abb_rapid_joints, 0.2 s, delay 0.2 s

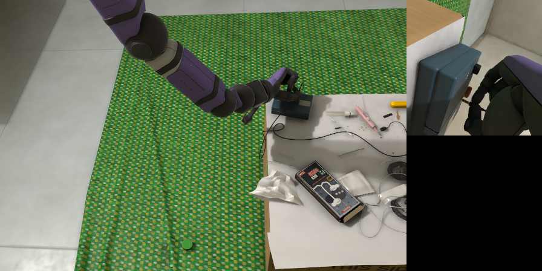R joints 3 11 35 -42 12 -109, 479 158 358, 92 3 -39, -6 100 -7, 0, tips 16 40 104, 20 53 103, 7 32 70, -8 28 64, -17 31 57. Torso joints 16. Base. Camera 333 -661 1224, -12 60 -79, 99 8 -9
MoveAbsJ [2.5,11.0,34.8,-42.1,12.3,-108.9], vmax, fine, tool0;
g_MoveTo 0.0;
Set_thumb [15.9,39.8,103.9];
Set_index [19.9,53.0,102.7];
Set_middle [6.9,32.5,70.2];
Set_ring [-8.2,28.3,64.0];
Set_little [-17.5,30.7,56.6];
Set_torso [16.3];
Set_base [0.0,0.0,0.0];

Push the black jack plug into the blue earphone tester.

MoveAbsJ [2.4,12.0,30.8,-42.2,16.5,-107.9], vmax, fine, tool0;
Set_thumb [20.0,56.9,90.9];
Set_index [23.2,38.0,89.8];
Set_middle [6.9,32.5,70.1];
Set_ring [-8.7,28.4,62.7];
Set_little [-16.8,30.8,57.1];
Set_base [0.0,0.2,0.0];
